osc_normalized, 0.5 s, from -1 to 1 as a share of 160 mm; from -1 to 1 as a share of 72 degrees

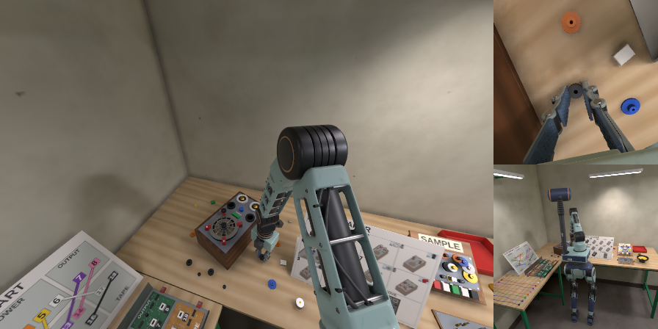R 384 200 824, 0 0 -100, -38 -93 0, 23. Base. Head 17 35. Camera 4 160 1576, 79 24 -57, 29 -96 0

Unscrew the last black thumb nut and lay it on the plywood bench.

[-0.002, 0.001, 0.017, 0.000, 0.000, 0.000, 0.48, 0.000, 0.000, 0.000, 0.000, 0.000]
